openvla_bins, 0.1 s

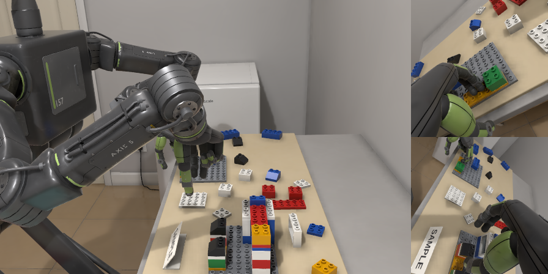R -21 80 727, 5 93 37, 24 -37 90, 51, tips 15 14 124, 24 80 125, 6 80 125, -10 41 66, -21 39 60. L -84 78 1116, 11 93 35, -99 9 7, 51, tips 15 -13 124, 23 -79 125, 6 -79 124, -10 -40 66, -21 -39 59. Base. Camera 1312, -5 -93 -36

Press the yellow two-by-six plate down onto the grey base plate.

130 130 135 128 128 128 109 128 128 128 128 128 128 128 128 128 128 128 127 128 128 128 129 124 126 128 128 128 143 128 128 128 128 128 128 128 127 128 128 128 128 128 128 128 128 128 128
